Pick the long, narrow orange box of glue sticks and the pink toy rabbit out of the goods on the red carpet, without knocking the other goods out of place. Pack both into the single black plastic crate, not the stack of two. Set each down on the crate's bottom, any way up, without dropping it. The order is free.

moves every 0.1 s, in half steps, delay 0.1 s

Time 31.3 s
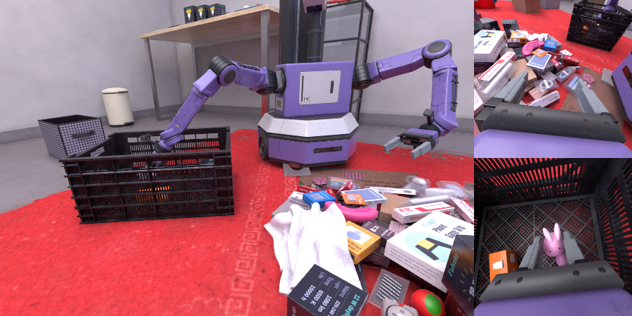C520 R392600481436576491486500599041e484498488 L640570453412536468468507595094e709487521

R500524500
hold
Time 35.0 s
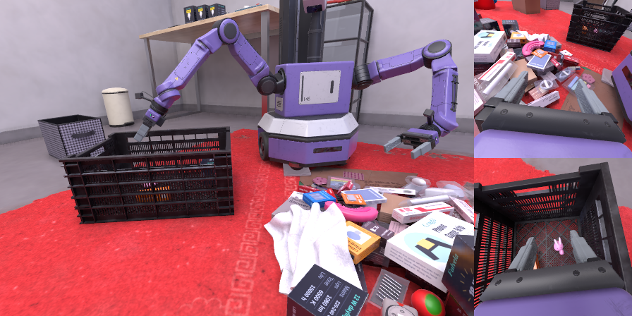C520 R395548482438578491486500599066e488454518 L640570453412536468468507595094e709487521

R506402500500500497500e529462540
R504420498e527474524
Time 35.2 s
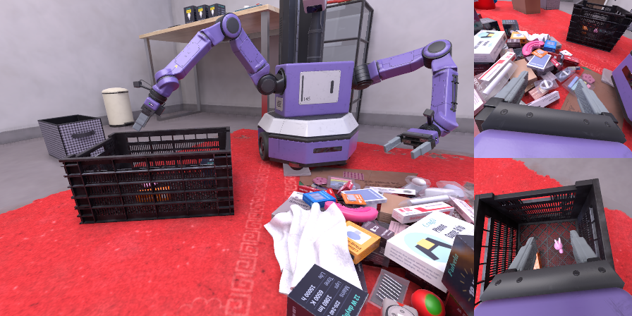C520 R396539482438578491486500599066e491450522 L640570453412536468468507595094e709487521

R503448500e519484512
hold
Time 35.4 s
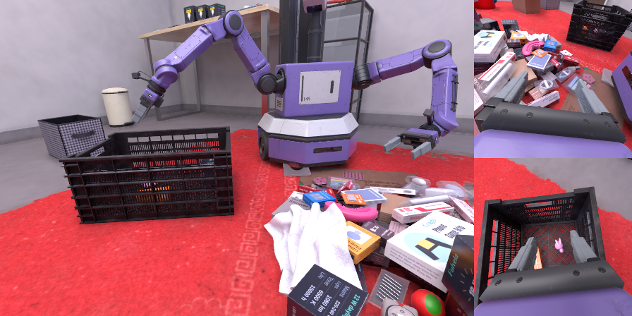C520 R396533482439578491486500599066e493449524 L640570453412536468468507595094e709487522

hold
hold
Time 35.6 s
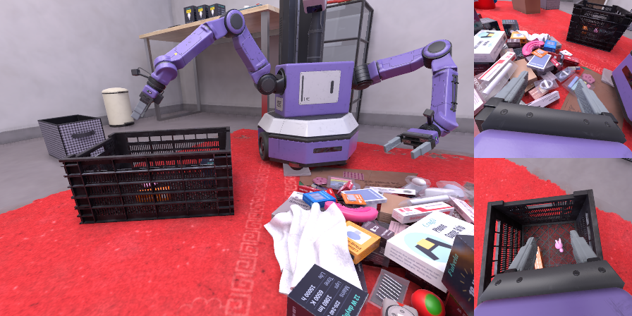C520 R396533482439579491486500599066e493448524 L640570453412536468468507595094e709487522

hold
hold
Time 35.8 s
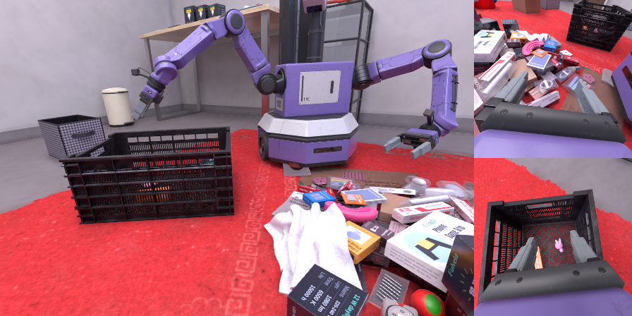C520 R396533482439579491486500599066e493448524 L640570453412536468468507595094e709487522

hold
hold
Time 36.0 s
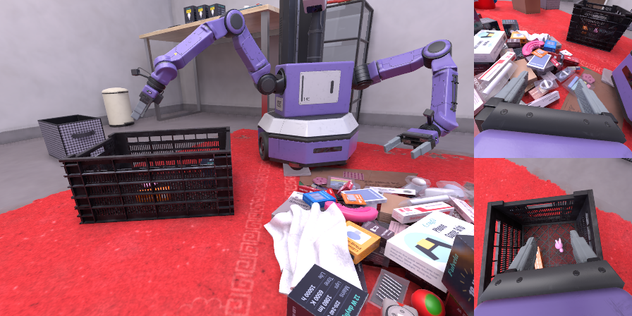C520 R396533482439579491486500599066e493448524 L640570453412536468468507595094e709487522

hold
hold
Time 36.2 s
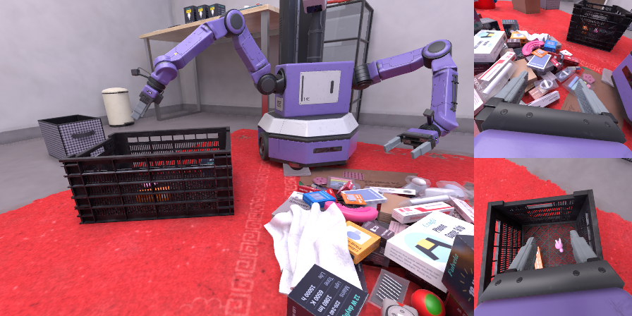C520 R396533482439578491486500599066e493448523 L640570453412536468468507595094e709487522

hold
hold
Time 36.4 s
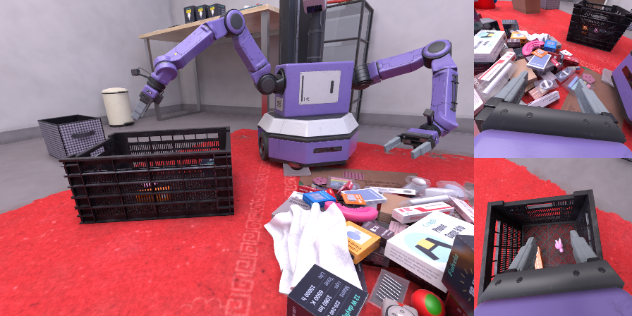C520 R396533482439578491486500599066e493448523 L640570453412536468468507595094e709487522

done
